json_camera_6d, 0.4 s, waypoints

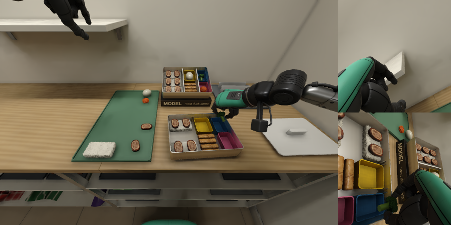R 212 6 460, 22 46 86, -83 -38 42, 16, tips 15 24 124, 15 67 126, 6 44 69, -10 41 62, -21 39 56. L -222 -228 302, -1 20 98, 1 98 -20, 21, tips 16 -22 124, 15 -72 126, 6 -43 74, -10 -40 66, -21 -39 60. Base. Head 0 34. Camera 400, 0 -74 -67
{"right": {"position": [0.212, 0.006, 0.460], "rotation": [-0.520, 0.801, -0.297, -0.826, -0.382, 0.416], "gripper": 0.016, "thumb": [0.015, 0.024, 0.124], "index": [0.015, 0.067, 0.126], "middle": [0.006, 0.044, 0.069], "ring": [-0.010, 0.041, 0.062], "little": [-0.021, 0.039, 0.056]}, "left": {"position": [-0.222, -0.228, 0.302], "rotation": [1.000, -0.010, 0.009, 0.012, 0.979, -0.205], "gripper": 0.021, "thumb": [0.016, -0.022, 0.124], "index": [0.015, -0.072, 0.126], "middle": [0.006, -0.043, 0.074], "ring": [-0.010, -0.040, 0.066], "little": [-0.021, -0.039, 0.060]}, "base": [0.000, 0.000, 0.000], "head": [-0.006, 0.591]}

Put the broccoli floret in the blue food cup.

{"right": {"position": [0.211, 0.014, 0.465], "rotation": [-0.519, 0.803, -0.293, -0.826, -0.382, 0.414], "gripper": 0.001, "thumb": [0.015, 0.029, 0.123], "index": [0.015, 0.063, 0.125], "middle": [0.006, 0.044, 0.070], "ring": [-0.010, 0.041, 0.061], "little": [-0.021, 0.039, 0.056]}, "left": {"position": [-0.222, -0.228, 0.302], "rotation": [1.000, -0.010, 0.009, 0.012, 0.979, -0.205], "gripper": 0.020, "thumb": [0.016, -0.022, 0.124], "index": [0.015, -0.071, 0.125], "middle": [0.006, -0.043, 0.074], "ring": [-0.010, -0.040, 0.067], "little": [-0.021, -0.039, 0.060]}, "base": [0.000, 0.000, 0.000], "head": [-0.005, 0.590]}
